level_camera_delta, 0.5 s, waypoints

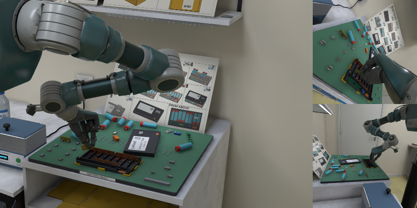R -185 604 1265, 35 94 -6, 30 -5 95, 0, tips 15 42 124, 24 53 125, 6 53 126, -10 42 56, -22 42 51. Base. Camera 677, 2 34 94, 100 -4 0

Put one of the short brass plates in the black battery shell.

R500505498499500499500t502517493i497492497m500492496r499500500l501500500 B500500500
